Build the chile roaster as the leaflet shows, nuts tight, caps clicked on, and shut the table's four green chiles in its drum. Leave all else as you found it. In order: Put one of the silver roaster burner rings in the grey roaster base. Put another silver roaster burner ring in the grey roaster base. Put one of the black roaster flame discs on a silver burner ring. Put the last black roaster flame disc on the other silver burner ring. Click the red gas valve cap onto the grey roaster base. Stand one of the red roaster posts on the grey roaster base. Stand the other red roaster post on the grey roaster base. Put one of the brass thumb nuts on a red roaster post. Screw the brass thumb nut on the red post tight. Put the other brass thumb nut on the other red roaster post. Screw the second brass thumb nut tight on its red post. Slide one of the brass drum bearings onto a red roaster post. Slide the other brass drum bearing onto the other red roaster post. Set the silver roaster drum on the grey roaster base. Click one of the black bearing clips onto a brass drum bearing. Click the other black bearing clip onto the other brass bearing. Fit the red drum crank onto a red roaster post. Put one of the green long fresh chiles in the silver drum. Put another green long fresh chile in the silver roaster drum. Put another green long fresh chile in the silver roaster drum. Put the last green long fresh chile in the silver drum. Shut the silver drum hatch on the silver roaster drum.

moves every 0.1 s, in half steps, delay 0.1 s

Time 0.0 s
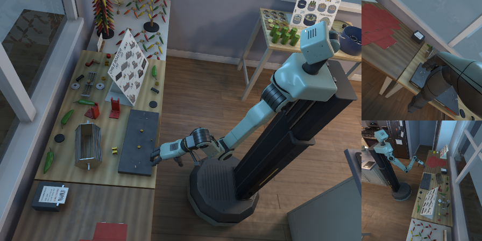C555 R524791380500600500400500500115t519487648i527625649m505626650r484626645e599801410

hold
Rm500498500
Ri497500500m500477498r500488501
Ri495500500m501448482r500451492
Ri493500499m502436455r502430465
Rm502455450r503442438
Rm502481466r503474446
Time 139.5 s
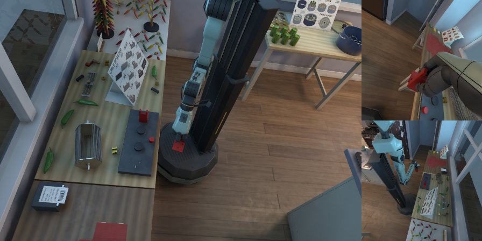C555 R542782415502600506473507404012t519540648i530570651m508571650r486552567e567758517

hold
hold
hold
B502500497
B510500491
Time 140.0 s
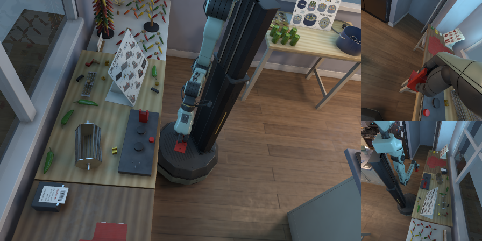C555 R543781415503600506475506403012t519540648i530570651m508571650r486552567e567758517

R500498500 B521500482
B531499473
R490500499 B540499464
B548498459
B553498455
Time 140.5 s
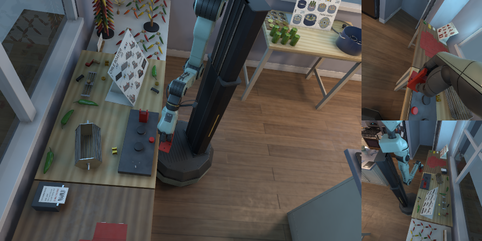C555 R523781414503600505467506406012t519540648i530570651m508571650r486552567e554758514

B556497453
B558497452
B557497454
B553498457
B548498461
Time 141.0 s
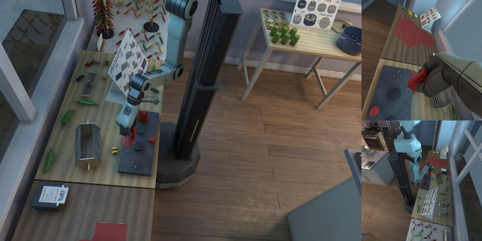C555 R471781418505600504449506414012t519540648i530570651m508571650r486552567e525758510

R504496501500500502500 B541498466
B532499474
B522499483
R506496498 B511499491
hold
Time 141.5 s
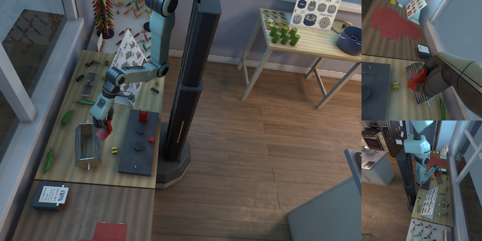C555 R445781425505600504441506420012t519540648i530570651m508571650r486552567e505758511

hold
hold
hold
hold
R515512489500492500500 B500500500
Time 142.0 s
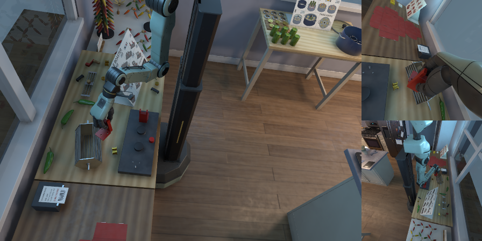C555 R444781425505600504441506420012t519540648i530570651m508571650r486552567e504758511

R539526476498482501500
R562542462497472503500
R575554452497464503500t505529489i497482493
R582564446494458502500
R585568445494456500500
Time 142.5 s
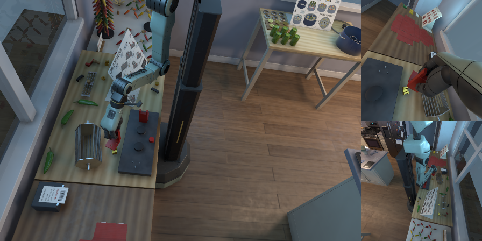C555 R459792415502600504462504408012t519540648i530570651m508571650r486552567e505758514

R582564448494460502500
R572556455494466502500
R548546473496476499500
R523536487496484499500
R507520496
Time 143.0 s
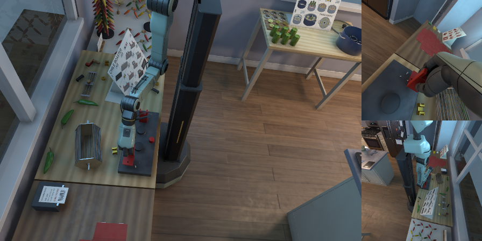C555 R476808404500600501492501400012t520539648i530570651m508571650r486552567e503758515

R500506500498498499500
R500500500
hold
hold
hold
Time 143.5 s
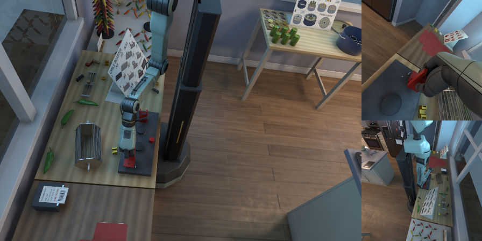C555 R477810404500600500494500400012t520539648i530570651m508571650r486552567e504758515

hold
R511498501498500499500
R521498502495500497500
R527498500
R527498500496500499500
R525500501493502498500
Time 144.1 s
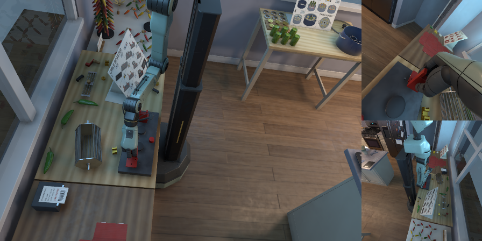C555 R480810404501600498494498400012t520539648i530570651m508571650r486552567e504758517

R523502501
R515502500498500499500
R504504499
hold
hold
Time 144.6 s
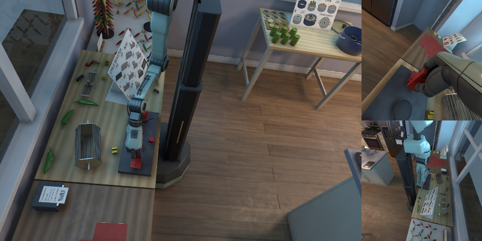C555 R485811403502600494493495400012t520539648i530570651m508571650r486552567e504757520

hold
R500500500
R500504500
R500508500
R500508500
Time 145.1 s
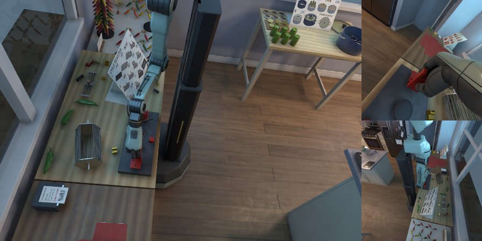C555 R485813403502600494493495400012t520539648i530570651m508571650r486552567e504757520

hold
hold
hold
R501504502498502501500
R499512502
R499512502
